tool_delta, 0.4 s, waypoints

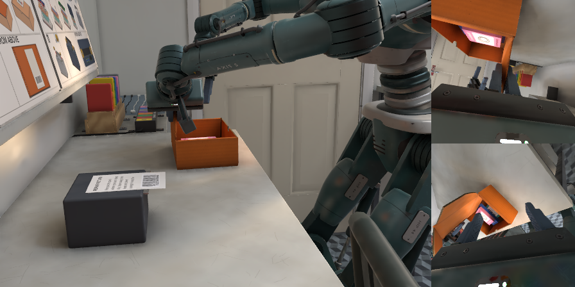R -54 179 1215, -15 86 -49, 44 50 74, 85. L -94 188 952, -10 58 81, -99 0 -12, 8. Base. Camera 302, -1 26 97, 100 3 0

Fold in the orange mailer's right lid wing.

R529491496506485531500 L500500500500500500493 B500500500
